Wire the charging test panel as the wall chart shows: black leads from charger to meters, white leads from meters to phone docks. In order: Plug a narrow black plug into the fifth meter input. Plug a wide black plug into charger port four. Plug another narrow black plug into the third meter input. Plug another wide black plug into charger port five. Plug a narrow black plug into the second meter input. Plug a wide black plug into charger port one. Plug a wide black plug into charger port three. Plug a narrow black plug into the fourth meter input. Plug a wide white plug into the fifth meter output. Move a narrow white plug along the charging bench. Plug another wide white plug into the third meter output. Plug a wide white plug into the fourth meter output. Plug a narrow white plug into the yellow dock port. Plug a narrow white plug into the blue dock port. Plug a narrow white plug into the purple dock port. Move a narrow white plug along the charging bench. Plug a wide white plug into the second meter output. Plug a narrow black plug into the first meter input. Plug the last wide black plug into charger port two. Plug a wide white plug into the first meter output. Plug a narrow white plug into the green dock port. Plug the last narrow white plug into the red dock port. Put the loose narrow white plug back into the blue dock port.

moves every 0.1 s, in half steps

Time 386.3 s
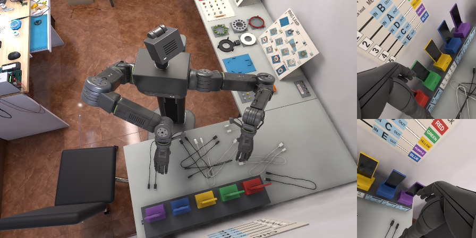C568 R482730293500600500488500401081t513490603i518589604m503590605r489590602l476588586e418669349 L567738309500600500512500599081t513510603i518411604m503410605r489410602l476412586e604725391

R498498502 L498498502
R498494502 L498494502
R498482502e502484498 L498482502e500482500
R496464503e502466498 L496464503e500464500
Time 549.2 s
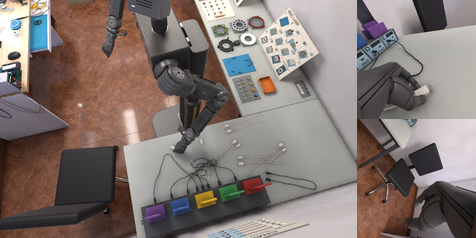C568 R382765474457590504489500401015t513520605i513559605m506537562r492534555l482533550e428669536 L490827332469594516546500589006t514474604i513448605m506463553r491464548l482465543e547728377

Lt499502500i499498500
Lt500504500i500497500
Lt500506500i500495500
hold
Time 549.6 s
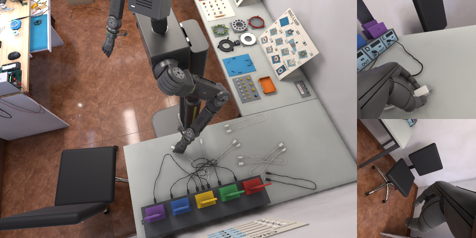C568 R382765474457590504489500401015t513520605i513559605m506537562r492534555l482533550e428669536 L490827332469594516546500589009t514475604i513445605m506463553r491464547l482465543e547728377

Lt499506500i500495500
Li500496501
hold
Lt498502501i499497501m500501509r501502508l501502507
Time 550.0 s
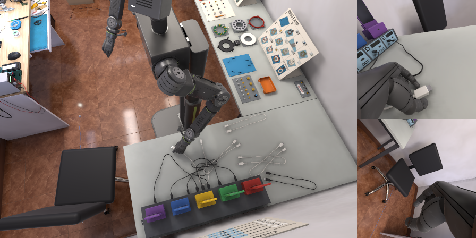C568 R382765474457590504489500401015t513520605i513559605m506537562r492534555l482533550e428669536 L490827332469594516546500589016t514480604i513442605m506463553r491464547l482465543e547728377

L500500498t499494499i500504499r501502507
L500484498t500488498i501509498m500500504r500501504l501501504
L503468495t500487497i501510497m500500498r500500498l500499498
L513458491t499504501i499496501m500500502r500500502l500500501
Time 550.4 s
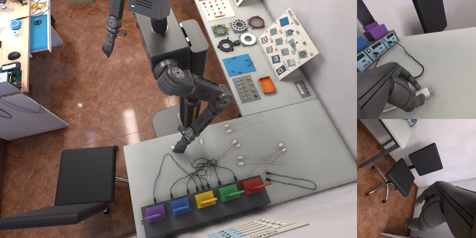C568 R382765474457590504489500401015t513520605i513559605m506537562r492534555l482533550e428669536 L490824332470594516546500589001t513470602i514450603m506464558r492466552l482467547e550726373

L524458487t499509502m500500502r500500502
L529462484m499499503r500501502l500500501
L529466484m499500502r500500501l500500501
L520478490l500500501
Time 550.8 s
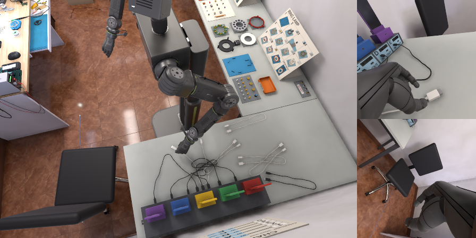C568 R383765474457590504489500401015t513520605i513559605m506537562r492534555l482533550e428669536 L495818330469594516546500589015t512480604i513441605m505463562r492466555l482467549e555719369

L511490494m500500501
hold
hold
hold
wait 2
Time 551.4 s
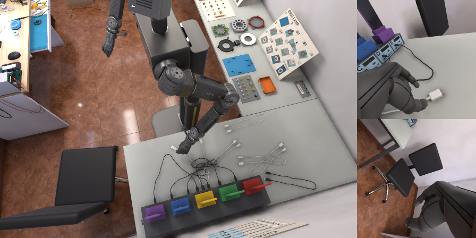C568 R382765474457590504489500401015t513520605i513559605m506537562r492534555l482533550e428669536 L496817329469594516546500589016t512480604i513441605m505463563r492466555l482467550e556718370

Le501498494
Le506490468
L500500498e513480430
Le512472394
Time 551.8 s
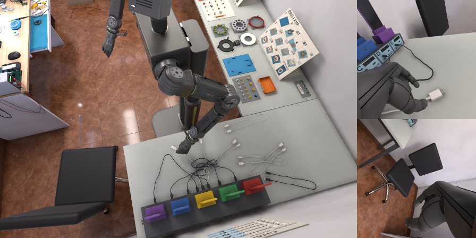C568 R382765474457590504489499401015t513520605i513559605m506537562r492534555l482533550e428669536 L495817329469594516546500589016t512480604i513441605m505463563r492466555l482467550e556716366

Le503470371
Le488472366
Le474478367
L500500500e461482371
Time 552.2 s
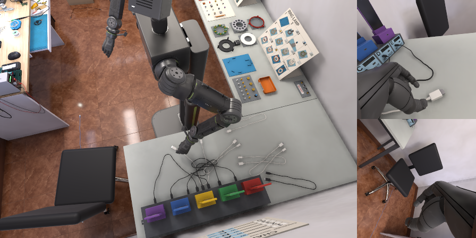C568 R383765474457590504489500401015t513520605i513559605m506537562r492534555l482533550e428669536 L495817329469594516546500589016t512480604i513441605m505463563r492466555l482467550e556712344

Le450490377
Le441494387
Le435498399
Le432502411
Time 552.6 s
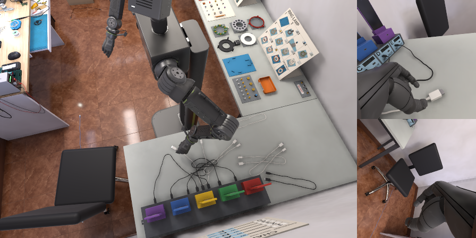C568 R382765474457590504489500401015t513520605i513559605m506537562r492534555l482533550e428669536 L495817329469594516546500589016t512480604i513441605m505463563r492466555l482467550e547710324

Le430504424
L502498498499510496500e439500437
L500494498497522493500
L498490500494538489500
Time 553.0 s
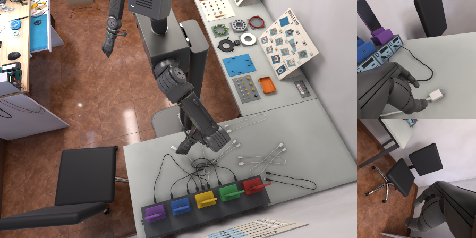C568 R382765474457590504489500401015t513520605i513559605m506537562r492534555l482533550e428669536 L495817329471594516550500587016t512480604i513441605m505463563r492466555l482467550e536710313

L494486503491550485500
L494486503487560484500
L494486503485564485500
L494488503483564485500
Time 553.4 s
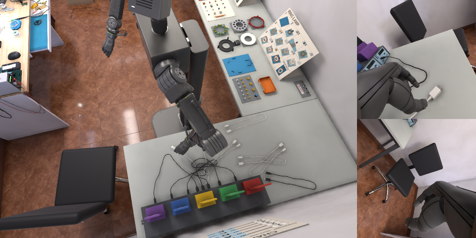C568 R382765474457590504489500401015t513520605i513559605m506537562r492534555l482533550e428669536 L495815329483597517571500570016t512480604i513441605m505463563r492466555l482467550e532706307

L494488503483564487500
L494488503482562489500
L494488503480562492500
L497490505478562494500
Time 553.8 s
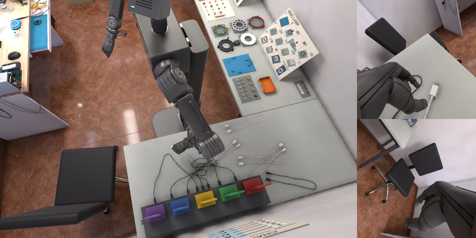C568 R382765474457590504489500401015t513520605i513559605m506537562r492534555l482533550e428669536 L494813330497600509594500535016t512480604i513441605m505463563r492466555l482467550e528702303

L497492505479564496500
L497494505479564498500
L497494505477562498500
L497496505478562500500
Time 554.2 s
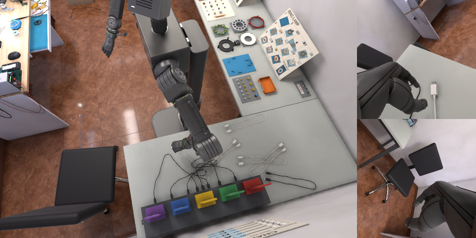C568 R382765474457590504489500401015t513520605i513559605m506537562r492534555l482533550e428669536 L494812330500600498600500502016t512480604i513441605m505463563r492466555l482467550e526700301

L499496504478562502500
L499498504479562506500
L501498504479562508500
L501500504482562510500
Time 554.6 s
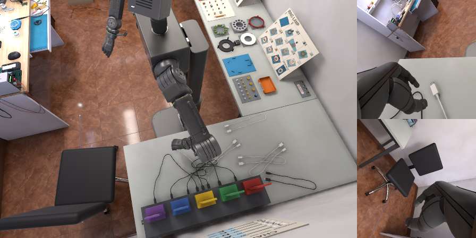C568 R382765474457590504489500401015t513520605i513559605m506537562r492534555l482533550e428669536 L493811330493598484592500462016t512480604i513441605m505463563r492466555l482467550e525699300

L503500504482562512500
L503500504482562512500
L500500502482564514500
L502500502485564515500
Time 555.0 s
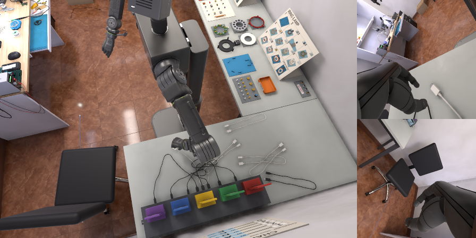C568 R382765474457590504489500401015t513520605i513559605m506537562r492534555l482533550e428669536 L493811331479595478572500431016t512480604i513441605m505463563r492466555l482467550e523699299

L502502500487562517500
L502502500489562518500
L502502500490562520500
L502502500492564520500
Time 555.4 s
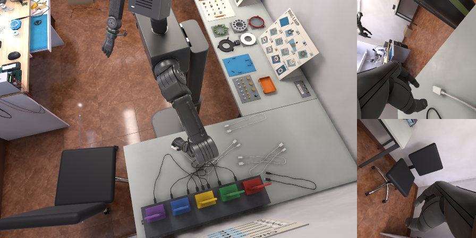C568 R382765474457590504489500401015t513520605i513559605m506537562r492534555l482533550e428669536 L492811331461590482542500409016t512480604i513441605m505463563r492466555l482467550e522699298

L502502500494564522500
L500504500496564521500
L500504500498562523500
L498508500500562522500
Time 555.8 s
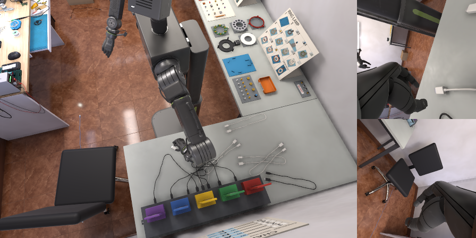C568 R382765474457590504489500401015t513520605i513559605m506537562r492534555l482533550e428669536 L492811331446584497506500400016t512480604i513441605m505463563r492466555l482467550e519700298

L500512498502562522500
L499524496504564520500
L499536496506562519500
L500544498505556517500
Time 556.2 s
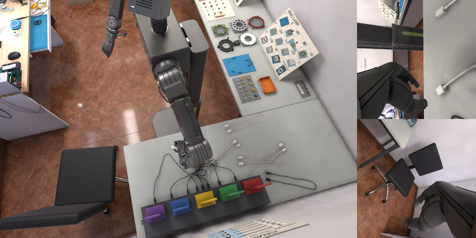C568 R382765474457590504489500401015t513520605i513559605m506537562r492534555l482533550e428669536 L491815331438576520469500405016t512480604i513441605m505463563r492466555l482467550e516706299

L502544498505546513500
L502532498504530509500
hold
L500506500
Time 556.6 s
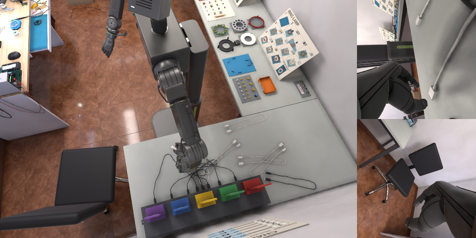C568 R382765474457590504489500401015t513520605i513559605m506537562r492534555l482533550e428669536 L491820331439571536450500414016t512480604i513441605m505463563r492466555l482467550e513715302

hold
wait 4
L502498502
hold
hold
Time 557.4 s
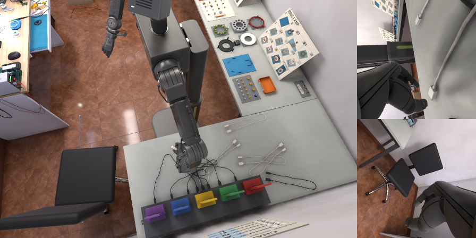C568 R382765474457590504489500401015t513520605i513559605m506537562r492534555l482533550e428669536 L491820331439571535450500414016t512480604i513441605m505463563r492466555l482467550e513715302

hold
L500514500
L498530498500502500500
L498542498
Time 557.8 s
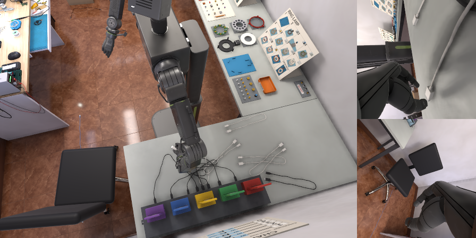C568 R382765474457590504489500401015t513520605i513559605m506537562r492534555l482533550e428669536 L491822331439571536449500414016t512480604i513441605m505463563r492466555l482467550e513717303

L498540498500502500500
L500528498
hold
hold
